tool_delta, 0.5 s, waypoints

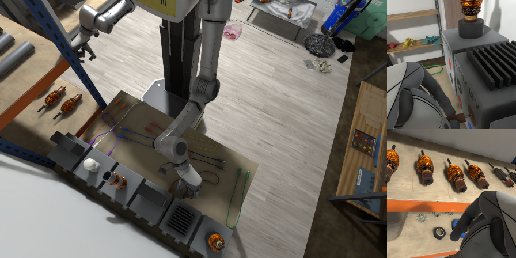R -510 873 756, 9 98 -19, -90 0 -44, 13, tips 16 30 122, 18 72 124, 7 47 80, -11 44 71. L 33 845 67, -21 88 -43, -90 0 44, 0, tips 18 -40 122, 19 -62 123, 7 -48 68, -11 -47 60. Base. Camera 1720, 7 92 39, 100 -8 0

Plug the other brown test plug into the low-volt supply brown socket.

R501499500500500500501t500499500i500500500m500500499r500500498 L509500505500500500500t504471485i506525483m500500500r500500500 B500501500
